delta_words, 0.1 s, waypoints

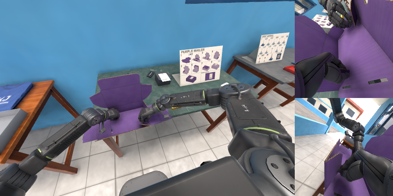R -31 559 308, -31 93 -20, -93 -34 -13, 0, tips 10 38 102, 19 38 104, 3 42 106, -11 42 102, -23 44 92. L -214 579 342, -16 96 22, -78 1 -63, 0, tips 13 -34 104, 16 -44 104, 3 -43 105, -10 -42 101, -23 -43 91. Base. Camera 1374, 0 74 68, 100 0 0

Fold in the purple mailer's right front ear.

R right 3 up 46 away 5 tipaway 1 cw 1 open 1t500501499i500501501m499500500r501501499 L left 1 down 13 near 3 tipnear 1t501481491i500510496m501506497r500499500l500501500 B499500500
